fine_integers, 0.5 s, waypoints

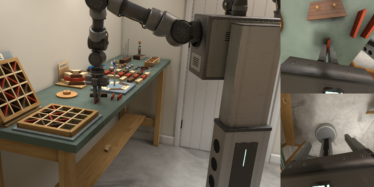R 367 -121 303, 0 0 -100, 0 -100 0, 110. L 243 609 22, 0 1 -100, -37 -93 -1, 8. Base. Camera -1171 665 505, 93 -18 -30, -18 -98 5
36716,-12103,30300,-31412,-5,5,11000,24259,60921,2181,-30799,5916,-17,819,0,0,0

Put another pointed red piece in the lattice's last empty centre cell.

36723,-12056,30302,-31414,-6,6,11000,24046,61011,5207,-30792,5918,-28,0,-3,-2,3
